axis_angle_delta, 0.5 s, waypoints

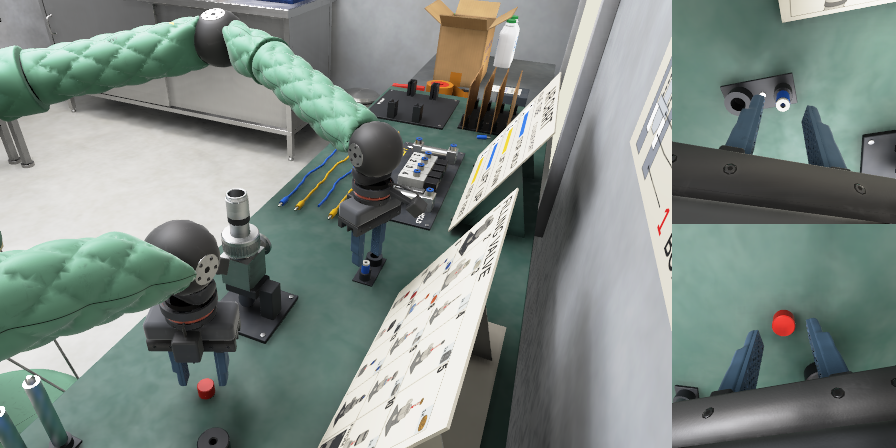R 685 -235 821, 0 0 -100, 100 5 0, 44. L 917 34 844, 0 0 -100, -71 -71 0, 39. Camera 871 -671 1378, -1 83 -56, 100 4 3

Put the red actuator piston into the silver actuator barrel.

right position: 0.0 0.2 -1.8
left position: 0.0 0.0 0.0; rotation: -0.57 0.78 -0.26 0.1
